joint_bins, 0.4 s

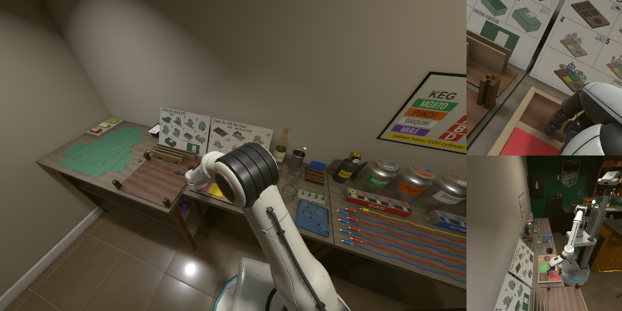R joints -52 39 103 -85 31 123, 535 488 42, 5 22 -98, 99 -11 3, 65, tips 21 7 176, 21 125 178, 9 61 101, -14 58 89, -30 57 79. Torso joints 566. Base. Camera 21 178 816, 70 17 -69, 24 -97 0

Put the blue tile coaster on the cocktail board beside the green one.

129 107 128 168 137 86 121 128 129 128 128 128 128 128 128 129 128 128 130 128 127 131 128 128 128 128
